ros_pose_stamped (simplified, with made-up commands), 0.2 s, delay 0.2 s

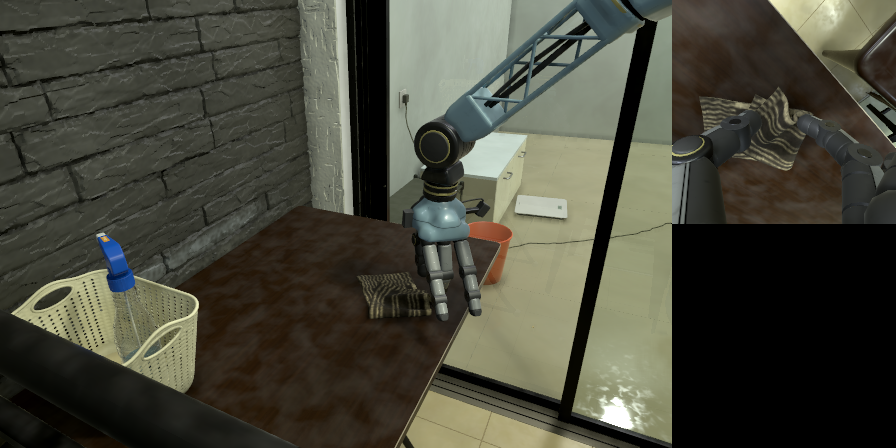R 887 -215 790, 6 -2 -100, -66 75 -5, 39, tips 0 -37 176, 30 125 157, 0 25 178, -30 125 157. Camera 632 565 1299, 46 -78 -43, -87 -49 -5
pose: {position: {x: 0.8869, y: -0.2148, z: 0.7901}, orientation: {x: -0.352, y: 0.936, z: -0.018, w: 0.025}}
gripper: {position: 0.0385}
thumb: {thumb_x: 0.0000, thumb_y: -0.0368, thumb_z: 0.1762}
index: {index_x: 0.0303, index_y: 0.1248, index_z: 0.1565}
middle: {middle_x: 0.0000, middle_y: 0.0250, middle_z: 0.1777}
ring: {ring_x: -0.0303, ring_y: 0.1251, ring_z: 0.1567}

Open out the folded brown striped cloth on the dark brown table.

pose: {position: {x: 0.8900, y: -0.2038, z: 0.7930}, orientation: {x: -0.217, y: 0.976, z: -0.008, w: 0.023}}
gripper: {position: 0.0323}
thumb: {thumb_x: 0.0000, thumb_y: -0.0292, thumb_z: 0.1760}
index: {index_x: 0.0303, index_y: 0.1248, index_z: 0.1575}
middle: {middle_x: 0.0000, middle_y: 0.0261, middle_z: 0.1787}
ring: {ring_x: -0.0303, ring_y: 0.1241, ring_z: 0.1567}
